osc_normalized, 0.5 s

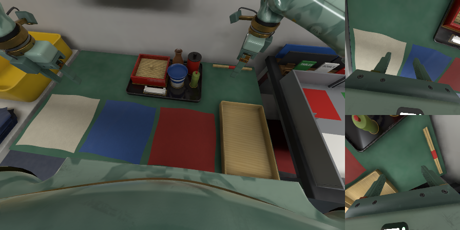R 571 -211 120, 1 2 -100, 93 -36 0, 96. L 412 381 149, 8 -1 -100, 1 -100 1, 60. Base. Head 6 64. Camera 176 6 440, 43 4 -90, 10 -100 0

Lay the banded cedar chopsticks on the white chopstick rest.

[0.333, -0.228, -0.304, -0.009, -0.001, 0.372, -0.75, 0.000, 0.000, 0.000, 0.000, 0.000, 0.000, -0.09, 0.000, 0.000, 0.000, 0.000, 0.000]
